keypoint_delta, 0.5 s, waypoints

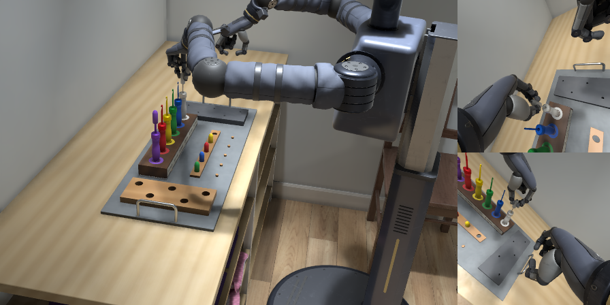R 40 627 1745, 0 100 0, -100 0 -2, 11, tips 17 28 106, 18 66 108, 6 44 74, -10 40 66, -21 39 59. L -111 654 1624, -3 100 5, 56 6 -83, 6, tips 15 -37 124, 24 -56 125, 6 -60 125, -10 -42 58, -22 -41 52. Base. Camera 854, 2 50 87, 100 -5 0

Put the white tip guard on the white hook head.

R500500500504500501495500500t500499500i500500500m500500500r500500500l501500499 L504477493506500488492498511t500509500i500491500m500492500r500501501l500500501 B500500500
